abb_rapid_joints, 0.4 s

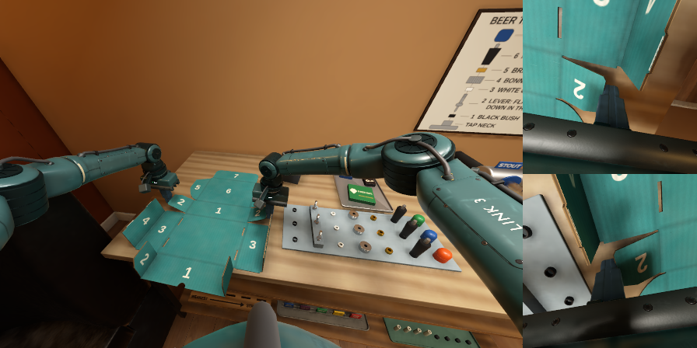R joints 94 8 -117 69 104 -66 69, 528 -27 32, 1 1 -100, 20 98 1, 0. L joints 88 36 -111 50 104 -72 1, 599 357 33, 1 -1 -100, 18 98 -1, 0. Torso joints 369. Base. Camera 117 0 512, 81 0 -59, 0 -100 0
T_ROB_R: MoveAbsJ [93.6,7.6,-117.3,68.6,104.0,-65.8,68.8], vmax, fine, tool0;
T_ROB_R: g_MoveTo 0.0;
T_ROB_L: MoveAbsJ [87.9,36.4,-110.6,49.7,103.7,-71.5,1.3], vmax, fine, tool0;
T_ROB_L: g_MoveTo 0.0;
Set_torso [369.2];
Set_base [0.0,0.0,0.0];

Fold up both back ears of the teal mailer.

T_ROB_R: MoveAbsJ [95.8,1.3,-116.2,62.3,108.2,-69.2,67.9], vmax, fine, tool0;
T_ROB_R: g_MoveTo 0.2;
T_ROB_L: MoveAbsJ [92.9,36.7,-112.3,58.7,103.5,-73.0,9.3], vmax, fine, tool0;
Set_torso [367.9];
